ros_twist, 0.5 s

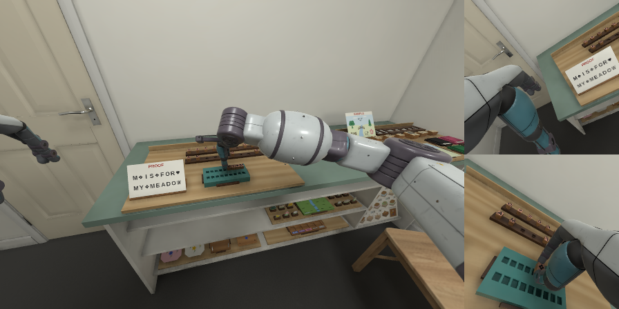R 801 -139 882, 9 -1 -100, 98 -16 9, 6, tips 22 39 152, 24 74 155, 9 56 78. L 636 333 1045, 0 0 -100, -100 0 0, 119, tips 22 14 152, 30 -130 154, 6 -130 154. Base. Head -16 31. Camera 264 -24 1252, 82 -23 -52, -27 -96 0

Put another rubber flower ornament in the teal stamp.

right_twist: {linear: {x: -0.001, y: -0.002, z: -0.021}, angular: {x: 0.00, y: 0.00, z: 0.00}}
right_gripper: {position: 0.000}
right_thumb: {thumb_x: 0.000, thumb_y: 0.000, thumb_z: 0.000}
right_index: {index_x: 0.000, index_y: 0.000, index_z: 0.000}
right_middle: {middle_x: 0.000, middle_y: 0.000, middle_z: 0.000}
left_twist: {linear: {x: 0.000, y: 0.000, z: 0.000}, angular: {x: 0.00, y: 0.00, z: 0.00}}
left_gripper: {position: 0.119}
left_thumb: {thumb_x: 0.000, thumb_y: 0.000, thumb_z: 0.000}
left_index: {index_x: 0.000, index_y: 0.000, index_z: 0.000}
left_middle: {middle_x: 0.000, middle_y: 0.000, middle_z: 0.000}
cmd_vel: {linear: {x: 0.000, y: 0.000}, angular: {z: 0.000}}
head: {pan: 0.00, tilt: 0.00}
